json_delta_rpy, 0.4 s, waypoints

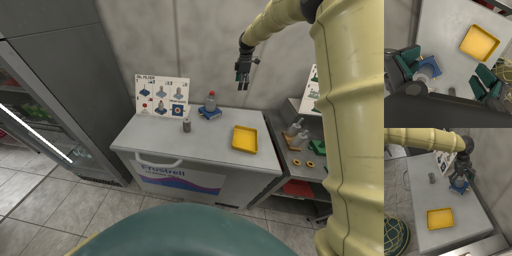R 916 -88 294, 0 -10 -99, -99 -11 1, 112. Camera 129 20 657, 69 17 -70, 24 -97 0

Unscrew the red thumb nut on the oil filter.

{"arm": {"position": {"x": 45.4, "y": 94.8, "z": -24.0}, "rotation": {"roll": 2.8, "pitch": -1.8, "yaw": -26.9}}}
